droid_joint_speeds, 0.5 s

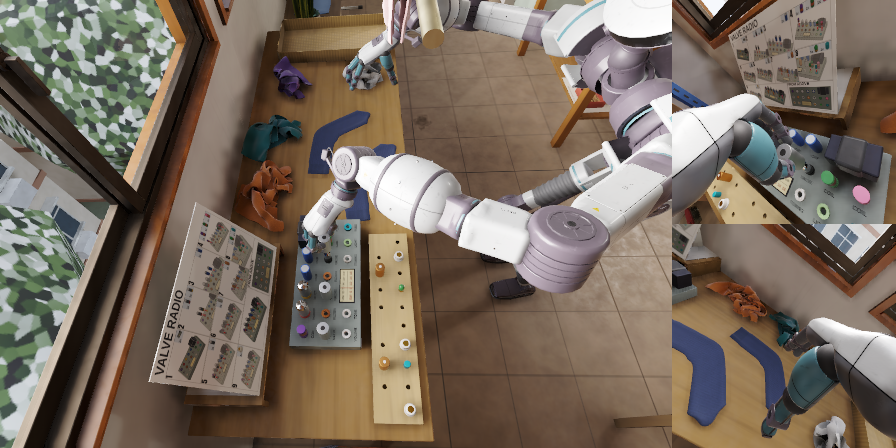R joints 87 58 -39 119 -123 92 -135, 708 -295 1052, 0 0 -100, 100 0 0, 119, tips 21 -14 152, 30 130 154, 6 130 155. L joints 136 37 -112 87 66 -81 97, 894 253 992, 0 0 -100, -71 -70 0, 24, tips 22 -34 153, 34 -79 155, 9 -79 154. Torso joints 399. Base. Camera 817 735 1867, 4 -51 -86, -100 4 -7

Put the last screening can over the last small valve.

[0.00, 0.00, 0.00, 0.00, 0.00, 0.00, 0.00, 0.00, 0.000, 0.000, 0.000, 0.000, 0.000, 0.000, 0.000, 0.000, 0.000, -0.09, -0.01, -0.05, -0.01, -0.07, 0.09, 0.08, 0.92, 0.000, 0.000, 0.000, 0.000, 0.000, 0.000, 0.000, 0.000, 0.000, 0.000, 0.000, 0.000, 0.000]
